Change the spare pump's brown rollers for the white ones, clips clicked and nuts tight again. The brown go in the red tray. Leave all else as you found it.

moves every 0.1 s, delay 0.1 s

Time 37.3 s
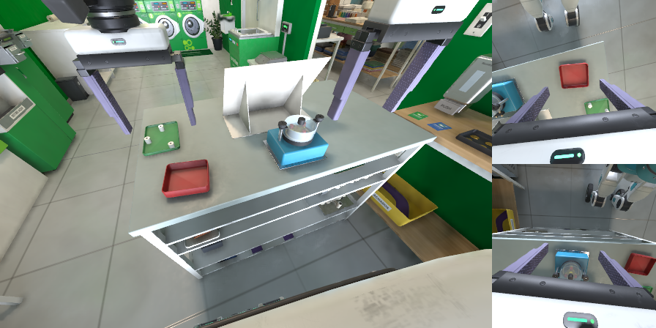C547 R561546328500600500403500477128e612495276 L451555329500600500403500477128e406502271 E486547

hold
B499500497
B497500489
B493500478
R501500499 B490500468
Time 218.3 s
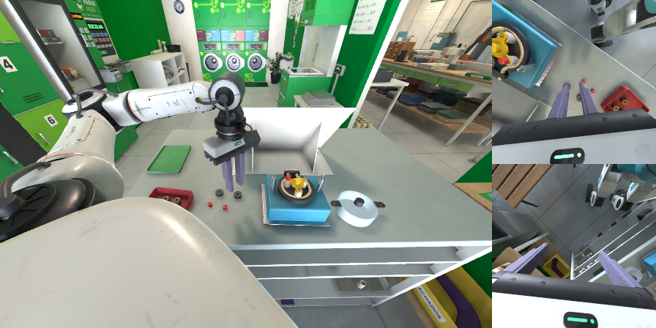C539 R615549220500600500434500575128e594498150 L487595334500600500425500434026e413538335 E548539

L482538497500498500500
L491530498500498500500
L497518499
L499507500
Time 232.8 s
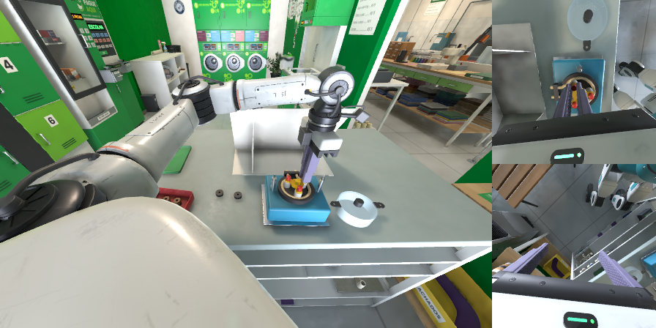C539 R615550220500600500434500575128e594499150 L545589341500600501508501400013e471533346 E548539

hold
hold
L500505500
L500501500499500501513
hold
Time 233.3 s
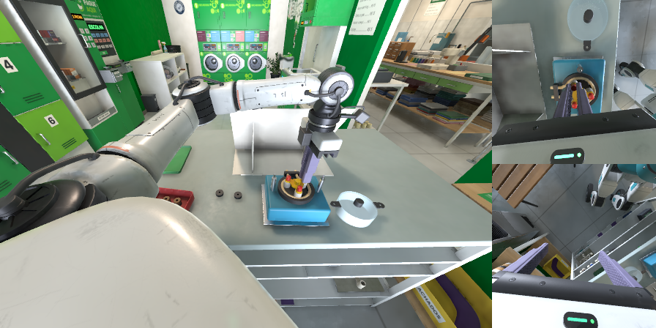C539 R615550220500600500434500575128e594499150 L545589341500600500508500400013e471533346 E548539

L500500500
hold
L500500500
hold
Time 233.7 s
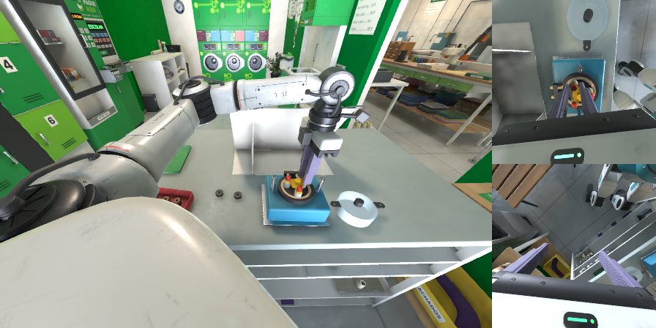C539 R615550220500600500434500575128e594499150 L545590341500600500508500400026e471533345 E548539

hold
L500498500
L501494500500500500512
L504484499500499500500
L509475497500497500500
L521475494500495500500
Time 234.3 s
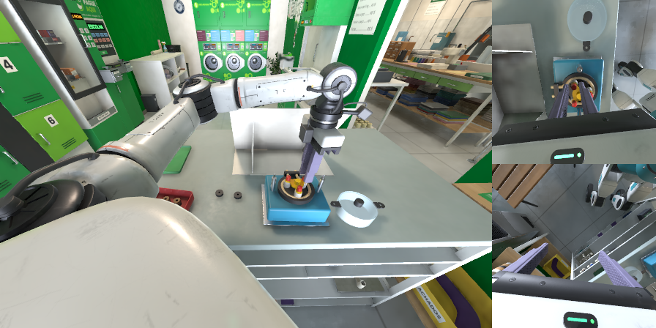C539 R615550220500600500434500575128e594498150 L546585340500600500509500400026e473530344 E548539

L533481491500495500500
L544492489500495500500
L549504487500495500500
L549514486501495500500
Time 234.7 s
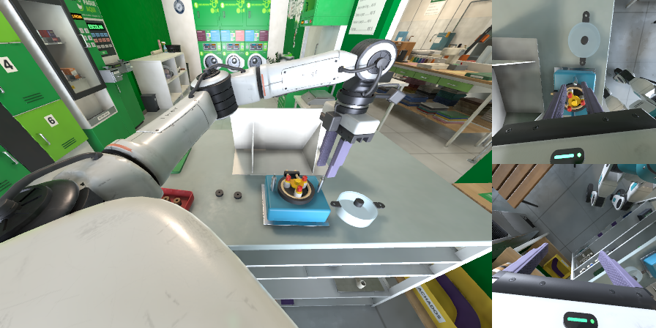C539 R615550220500600500434500575128e594498150 L562578336499600499517499401038e491527337 E548539

L548521487501495499500
L544529489501495499500
L537533491501496499500
L526532494501496499500
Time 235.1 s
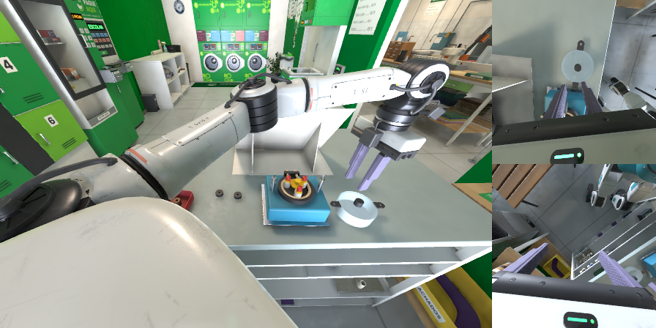C539 R615550220500600500434500575128e593498150 L581588330499600499525500403038e509531324 E548539

L515528497501496499500
L506518499
L501508500
L500502501500500499500
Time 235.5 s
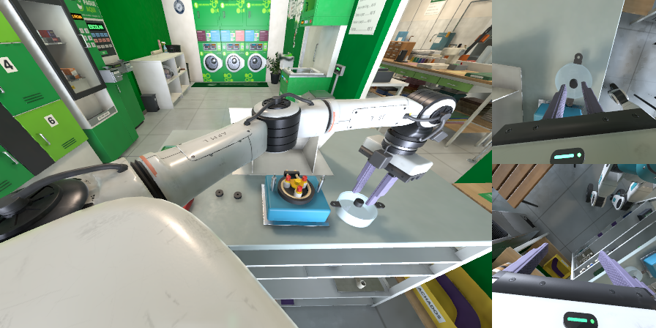C539 R615550220500600500434500575128e593498150 L587598329499600500529500404038e513535321 E548539

hold
hold
hold
L500507501
